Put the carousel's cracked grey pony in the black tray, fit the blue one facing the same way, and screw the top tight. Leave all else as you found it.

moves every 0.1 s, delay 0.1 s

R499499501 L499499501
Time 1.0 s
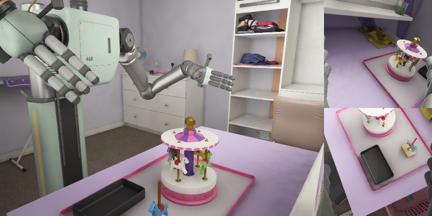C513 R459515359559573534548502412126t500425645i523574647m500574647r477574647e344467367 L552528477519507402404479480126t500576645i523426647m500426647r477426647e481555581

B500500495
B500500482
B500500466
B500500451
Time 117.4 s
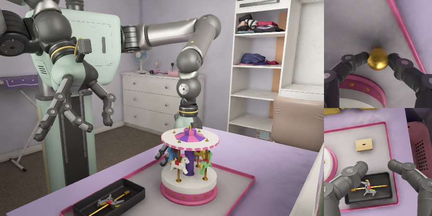C513 R469533355547577457432500426026t500477645i523600631m500521647r477599632e373449358 L521587427500600500596500528022t500521644i523405635m500482646r477407638e546477486

L500483501i500507504r500502501
L500485500t500480492i500507504r500502501
L499490500500499500500
L499494501i500506503
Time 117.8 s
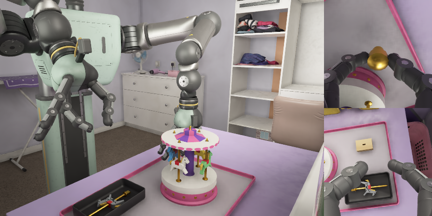C513 R469533355547577457432500426026t500477645i523600631m500521647r477599632e373449358 L521581426500600500596500528022t500521644i523414641m500481646r477413641e546474487

hold
L500499501
Li500504502
hold
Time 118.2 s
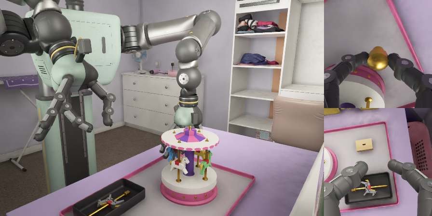C513 R469533355547577457432500426026t500477645i523600631m500521647r477599632e373449358 L521580426500600500596500529022t500521644i523420644m500481646r477415643e546473487

hold
L498491506499495500500
L497481512499488500500
L495469518500479500500e503484518
L494461523500473500500e500473521
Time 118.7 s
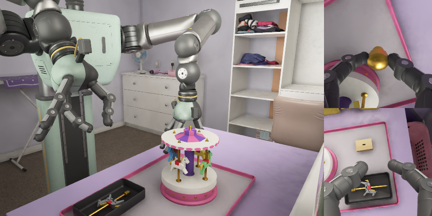C513 R469533355547577457432500426026t500477645i523600631m500521647r477599632e373449358 L520574430500600500592500540022t500521644i523422645m500481646r477415643e547472490

L493456525500470500500e497466523
L493456524500469500500e494462524
L494460518500469500500e493469519
L495466508500470500500e492474511
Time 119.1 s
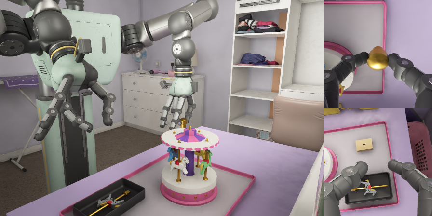C513 R469533355547577457432500426026t500477645i523600631m500521647r477599632e373449358 L518556439500600500565500576022t500521644i523422645m500481646r477415643e546458501

L496471496500470500500e489477499
L498476484500469500500e490483489
L499483472500469500500e491492476
L500488462500469501500e487491467
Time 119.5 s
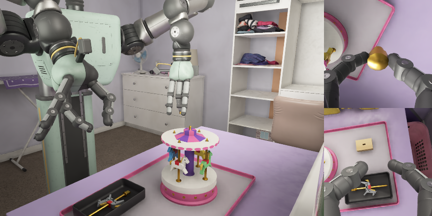C513 R469533355547577456432500426026t500477645i523600631m500521647r477599632e373449358 L517544436501600500525500597022t500521644i523422645m500481646r477415643e542448502

L501492455500470501500e482491461
L501493451499470500500e481496458
L501494451499470499500
L501494452499470499500
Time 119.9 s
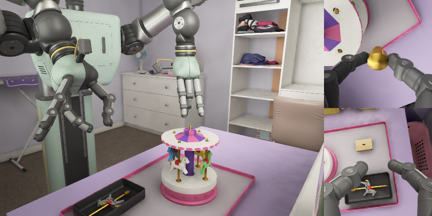C513 R469533355547577456432500426026t500477645i523600631m500521647r477599632e373449358 L517541415500600501479499598022t500521644i523422645m500481646r477415643e535445486

L502495454499471500500
L501495458499474500500
L501496470499481500500
L500497482499488500500
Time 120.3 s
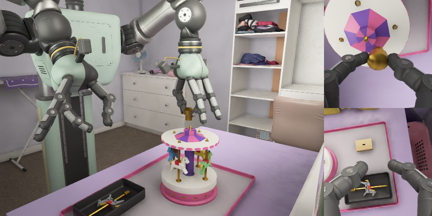C513 R469533355547577457432500426026t500477645i523600631m500521647r477599632e373449358 L518540396500600501442499581022t500521644i523422645m500481646r477415643e526449469

L501498493
L501499499499499499500
hold
hold
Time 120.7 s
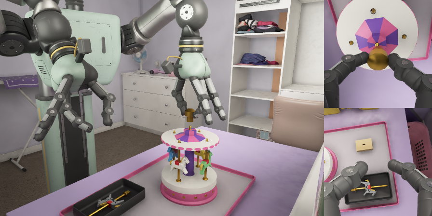C513 R469533355547577457432500426026t500477645i523600631m500521647r477599632e373449358 L518539392500600501436500577022t500521644i523422645m500481646r477415643e524450465

L500501501499500500500
L500504500
L500505501
L500505501499500501500
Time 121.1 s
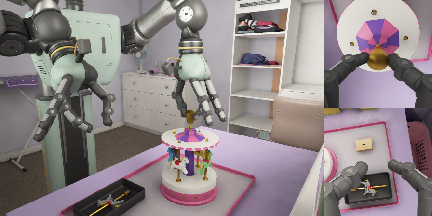C513 R469533355547577457432500426026t500477645i523600631m500521647r477599632e373449358 L518541392500600500436500577022t500521644i523422645m500481646r477415643e524451465

L500504501
L500504502500500500500
L500504502
L500504501
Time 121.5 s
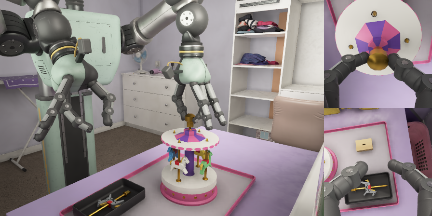C513 R469533355547577457432500426026t500477645i523600631m500521647r477599632e373449358 L518543392500600500436500577022t500521644i523422645m500481646r477415643e525452465

L500502501
hold
hold
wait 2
L499500501500511500500t500474488m500539478e496496499
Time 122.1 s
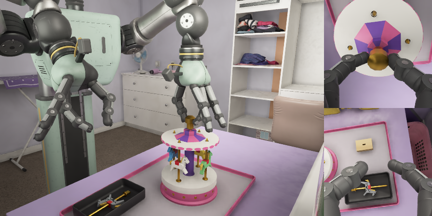C513 R469533355547577457432500426026t500477645i523600631m500521647r477599632e373449358 L519544392500600500436500577022t500521644i523422645m500482646r477415643e525453465

L499500501500524500500t500472486m500541475
L499500501500538500500
L499500500500548500500t500472486i500501500e492490498
L499500500500553500500
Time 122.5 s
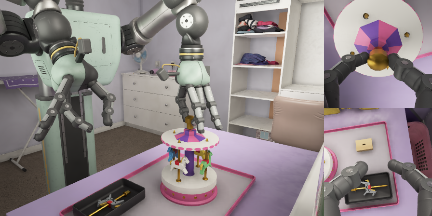C513 R469533355547577457432500426026t500477645i523600631m500521647r477599632e373449358 L519544392500600500464500593021t500520644i523422645m500482646r477415643e524451465

L500500500500554499500
L500500500500554499500e489488497
L499500500500554500500
L499500500501554500500e492495497
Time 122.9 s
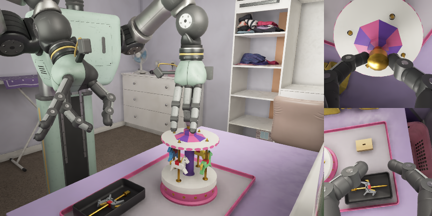C513 R469533355547577457432500426026t500477645i523600631m500521647r477599632e373449358 L518544392500600500541500591021t500520644i523423645m500482646r477415643e520445465

L499501500501555500500e496500497
L499500500500553500500e498502497
L499500500500554499500e499502498
L499501501500554499500e500503497
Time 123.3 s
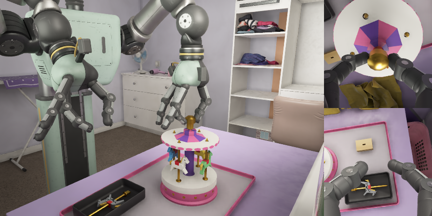C513 R469533355547577457432500426026t500477645i523600631m500521647r477599632e373449358 L518544392499600501594501534021t500520644i523423645m500482646r477415643e518443464

L499501500500554500500
L499501500501554500500e498501497
L498500501501554499500e500504497
L498501501500554499500e501504498
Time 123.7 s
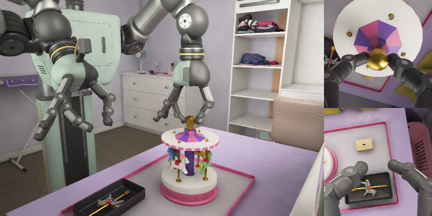C513 R469533355547577456432500426026t500477645i523600631m500521647r477599632e373449358 L519544392500600501590501456021t500520644i523423645m500482646r477415643e517442464

L498501501500554500500e498501498
L498500501501554500500e498501497
L498501501500554499500e500503497
L499501501500554499500e501502499
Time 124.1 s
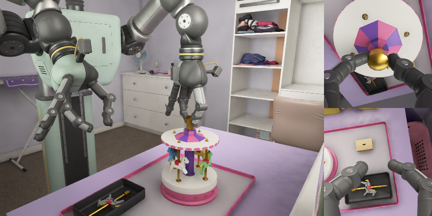C513 R469533355547577456432500426026t500477645i523600631m500521647r477599632e373449358 L519544392500600501531501405021t500520644i523423645m500482646r477415643e517443464

L498501501500554500500e500502498
L498501501501554500500e500502498
L498500502501554500500e500502498
L498501502500554500500e500502499
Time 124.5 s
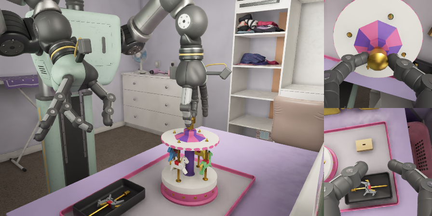C513 R469533355547577457432500426026t500477645i523600631m500521647r477599632e373449358 L519544392501600500453500412021t500520644i523423645m500482646r477415643e517442464

L499501502500554500500e502503500
L499500502500554500500
L499501502501550500500t500479491m500533484r500497498
L498500502501534499500t500493498m500512496r500499499
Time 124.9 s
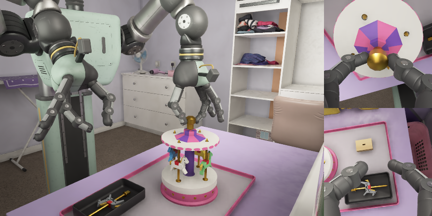C513 R469533355547577457432500426026t500477645i523600631m500521647r477599632e373449358 L519544392500600499404500472021t500520644i523423645m500482646r477415643e517442465

L498500502500514500500t500501500m500500501r500499500
L499501502500501500500m500500499
L500501502500492500500t500501500m500501500r500498499
L499501502499479500500t500501500m500501499
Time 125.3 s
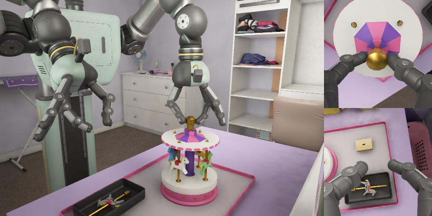C513 R469533355547577457432500426026t500477645i523600631m500521647r477599632e373449358 L518544392501600500400501502025t500521644i523423645m500479647r477416643e515440464

L499500502499467501500t500504500i500497499m500498500r500497498
L500499503499455501500t500507500i500490495m500495499r500493495
L500499502499448501500i500484491m500495500r500490493
L499499502500445500500t500504501i500482489m500496500r500492494
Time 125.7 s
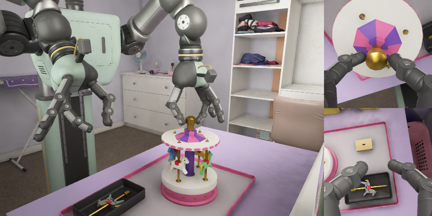C513 R469533355547577457432500426026t500477645i523600631m500521647r477599632e373449358 L518545392500600500410500457030t500524644i523420644m500476646r477414642e518443465

L500499501500444500500i500486490m500499501r500487490
L500499501499445500500i500490492r500490492
L500499502499444500500t500501500r500492494
L500499502500443501500i500496497e503509497
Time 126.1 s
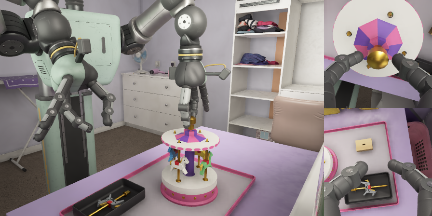C513 R469533355547577457432500426026t500477645i523600631m500521647r477599632e373449358 L518544392501600500470500405038t500528645i523402633m500473647r477405636e522449464

L500499501499444501500r500496497e500504497
L499499501499445500500r500496496e498501497
L499499502500444500500e498501497
L500499501500445500500r500496496e498502497
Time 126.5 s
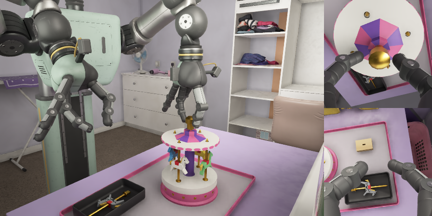C513 R469533355547577457432500426026t500477645i523600631m500521647r477599632e373449358 L518544392500600500551500414038t500529645i523397629m500473647r477401632e523451464

L501500501499445500500r500498498e499501498
L500500501499445500500e500502499
L500498502499444500500e500502499
L500499502499444501500e499500499
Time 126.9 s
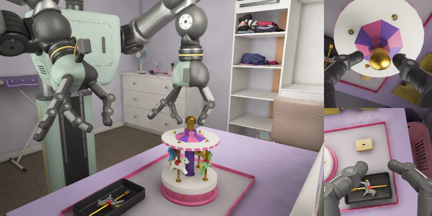C513 R469533355547577457432500426026t500477645i523600631m500521647r477599632e373449358 L518544392500600500598500480038t500529645i523398629m500473647r477402633e523451464

L500499501499444501500r500495495e499500499
L500499502500445500500e499501498
L500499502500444500500e500503498
L500499501499445500500e501503499
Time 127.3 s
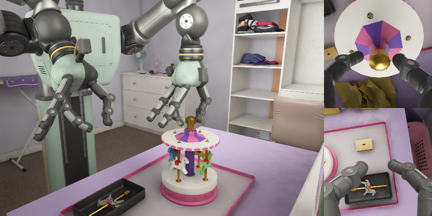C513 R469533355547577457432500426026t500477645i523600631m500521647r477599632e373449358 L518544392500600500580500559038t500529645i523398629m500473647r477402633e523451464

L501499502499445500500e500500500
L500499502499444500500e500501500
L500499502499444500500e500502499
L500499502499444501500e501503499
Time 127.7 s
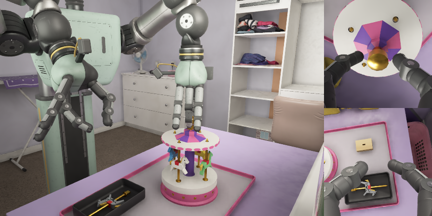C513 R469533355547577457432500426026t500477645i523600631m500521647r477599632e373449358 L518544392500600500511500599038t500529645i523398629m500473647r477402633e524451464

L500499502499449501500e500501499
L500499502499468500500
L500499501500488500500
L499499501500498500500
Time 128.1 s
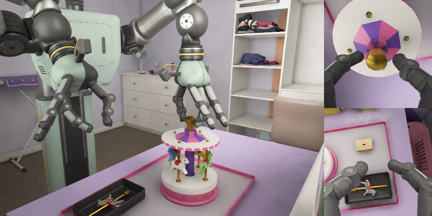C513 R469533355547577457432500426026t500477645i523600631m500521647r477599632e373449358 L518544392500600499445500583038t500529645i523398629m500473647r477402633e524451465

hold
L500499502
hold
L501499501500502500500
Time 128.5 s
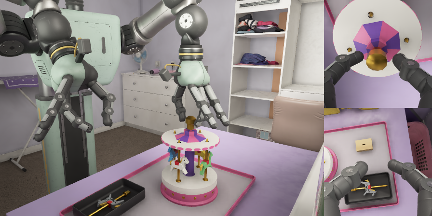C513 R469533355547577457432500426026t500477645i523600631m500521647r477599632e373449358 L518544392500600500443500582038t500529645i523398629m500473647r477402633e524452465

L501498499500503500500t500499500m500503499
L501498499t500495500m500506499
L500499501500501500500m500506500
Lt500495500
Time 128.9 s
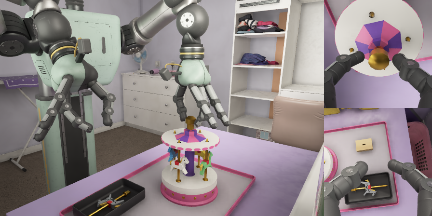C513 R469533355547577457432500426026t500477645i523600631m500521647r477599632e373449358 L519544391500600500445500584035t500528645i523398629m500475646r477402633e524451464

Lt500495500m500504500
Lt500498500m500501500
Lt500493498i500501501m500511496r500496497
Lt500484494i500504503m500525489r500499499
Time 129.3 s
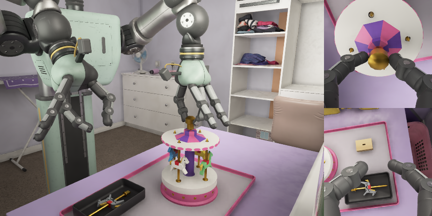C513 R469533355547577457432500426026t500477645i523600631m500521647r477599632e373449358 L519544391500600500446500584026t500523645i523398629m500480647r477402633e524451464

L500499501500503500500t500477490i500507506m500535482r500503502
L500499501500516500500i500507505m500532484r500507505
L500499501500531500500t500478491i500506505r500506505
L500500501500544500500t500479492i500506505m500529486r500507505e492490498
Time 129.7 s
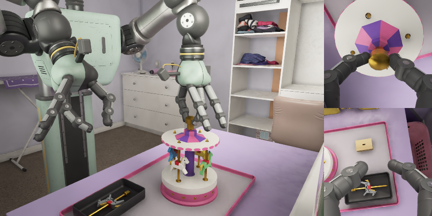C513 R469533355547577457432500426026t500477645i523600631m500521647r477599632e373449358 L519544391500600500460500592021t500522644i523405635m500483646r477405635e523451464

L499500501500551500500t500480492i500507504m500528487r500507504
L499500501500555499500t500481493i500505504m500527488r500506504
L500500501500556499500i500505503m500526488r500506504e488488497
L500500501501556500500t500482493i500506503r500507504
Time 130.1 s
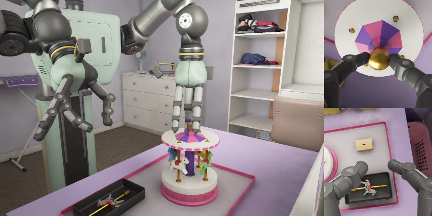C513 R469533355547577457432500426026t500477645i523600631m500521647r477599632e373449358 L518544391500600500535500594021t500522644i523411640m500483646r477412640e520446464

L500500501501556500500i500504502m500525489r500504502e495498497
L499500501500556500500i500504502m500524489e500502498
L500500501500556500500i500504502r500502501e501502499
L500500501500556499500
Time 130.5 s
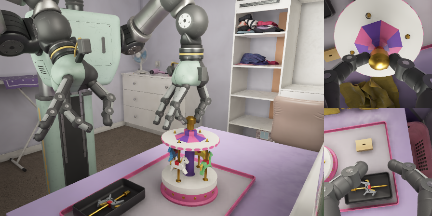C513 R469533355547577457432500426026t500477645i523600631m500521647r477599632e373449358 L518544392499600500593500537022t500522644i523416643m500483646r477417643e518443464

L499500501500556499500e497499498
L499500501501556499500i500503501r500502501e500504498
L499500501501555500500e501505498
L499501501501556500500e500502498
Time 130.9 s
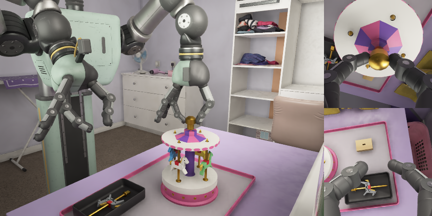C513 R469533355547577457432500426026t500477645i523600631m500521647r477599632e373449358 L519544392500600501590500456022t500522644i523421644m500483646r477419644e517443464

L499500501500556500500e500501498
L499500501500556500500e501503498
L499501501500556499500e501504498
L499500501500557499500e499502498
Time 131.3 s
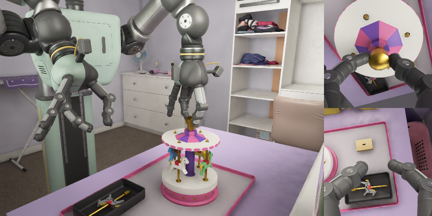C513 R469533355547577457432500426026t500477645i523600631m500521647r477599632e373449358 L519544392500600500529500404022t500522644i523422645m500483646r477420645e518443464

L498500501501557500500e499501498
L498500501501556500500e500503497
L499501501500556500500e501503498
L499501501500556500500e500502499
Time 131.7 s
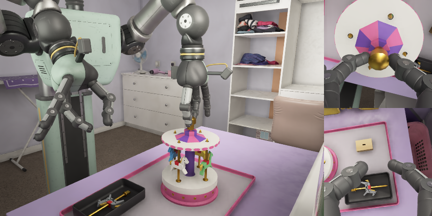C513 R469533355547577457432500426026t500477645i523600631m500521647r477599632e373449358 L519544392500600500448500415022t500522644i523422645m500483646r477420645e517443464

L498500502501556500500e500503498
L498500502501556499500t500482493i500501500m500526488r500501500e501504497
L499501501500552500500t500486495m500520492
L499501502500534500500t500495499i500499500m500507498r500499500
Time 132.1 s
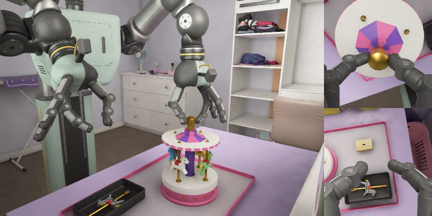C513 R469533355547577457432500426026t500477645i523600631m500521647r477599632e373449358 L519544391501600500402500481022t500522644i523422645m500482646r477421645e518443464

L499500502500514500500t500501500i500499500m500500501r500499500
L499500502500501500500m500499500
L500501502500493500500t500501500
L500501503500479500500t500501500m500500499
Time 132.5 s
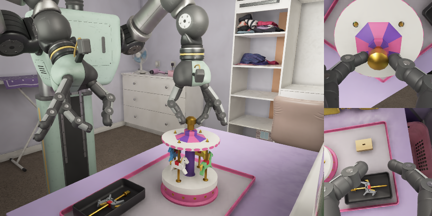C513 R469533355547577457432500426026t500477645i523600631m500521647r477599632e373449358 L519544391500600500400500500026t500523644i523421645m500480647r477420645e517442464

L500500502500466501500t500503500m500498499
L500499502499456501500t500507500i500492496m500494500r500493496
L499499502499448500500t500507500i500486492m500494500r500488493
L499499502499446500500t500504500i500484491r500487492
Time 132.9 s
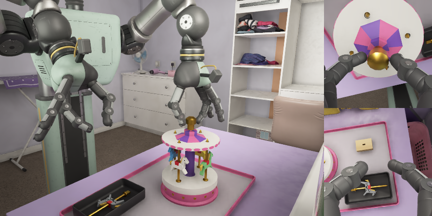C513 R469533355547577457432500426026t500477645i523600631m500521647r477599632e373449358 L519544392500600500415500448033t500527644i523418643m500476646r477417643e520445465

L499499502500445500500t500501500i500486490r500488492
L500499503500444500500i500489492r500491493
L499499502499444500500i500495496r500492493e503508498
L499499501499444500500r500496496e500504498
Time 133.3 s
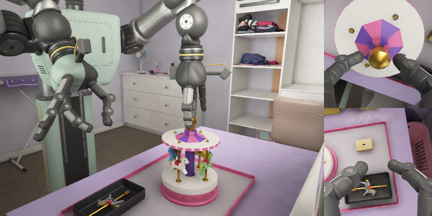C513 R469533355547577457432500426026t500477645i523600631m500521647r477599632e373449358 L519544392500600500481500402038t500529645i523402634m500473646r477403634e524451464

L499498501499445501500i500496496r500497498e498500498
L499499501499444501500e498500498
L499499501500443500500r500496497e498501498
L499499501500444500500r500496496e497500497
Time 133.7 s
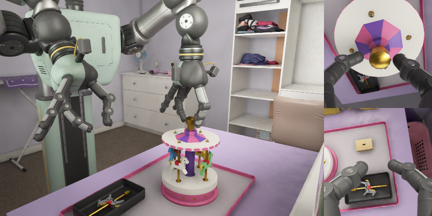C513 R469533355547577457432500426026t500477645i523600631m500521647r477599632e373449358 L518544392500600500560500420038t500529644i523401632m500473646r477401633e524451464

L500499501499445500500i500498498e498500498
L500499501499445500500r500497497e500503498
L500499501499444500500e499501498
L500499501499444501500e499501498
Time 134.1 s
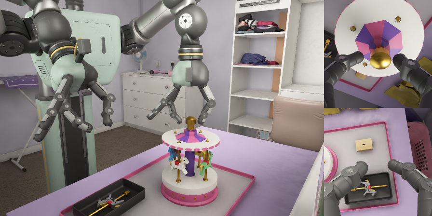C513 R469533355547577457432500426026t500477645i523600631m500521647r477599632e373449358 L518544391500600500599500490038t500529644i523402633m500473646r477401632e523451464

L500499501499444501500i500497498e499502498
L500499501500445500500r500496496e499502498
L500499501500444500500i500496496e499503497
L500499501499444500500i500497497e499501499
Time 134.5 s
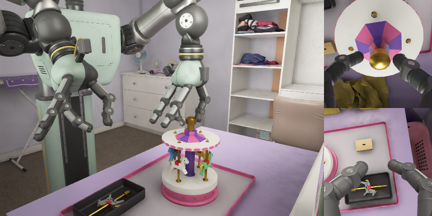C513 R469533355547577457432500426026t500477645i523600631m500521647r477599632e373449358 L518544391500600501574500567038t500529644i523400632m500473646r477400631e523451464

L501499502499445500500e500502499
L501499502499445500500e500501499
L501499502499444501500e499499499
L501499501499445501500
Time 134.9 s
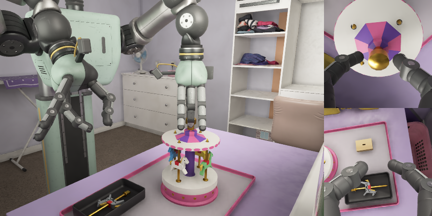C513 R469533355547577457432500426026t500477645i523600631m500521647r477599632e373449358 L519544391500600500500500600038t500529644i523398629m500473646r477400631e523451464

L500499502499448500500e504509498
L500500502500466500500
L500499502500488500500
hold
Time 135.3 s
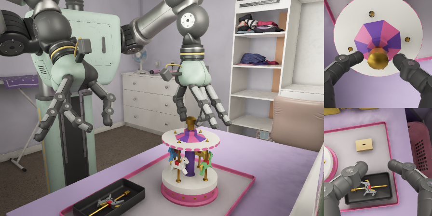C513 R469533355547577457432500426026t500477645i523600631m500521647r477599632e373449358 L519544391500600500443500582038t500529644i523398629m500473646r477400631e524453464

hold
L500500501499502500500t500497500m500502500r500498498
L500500500499503500500t500496500m500504500
hold
L500499501500501500500t500496500m500504500r500497497
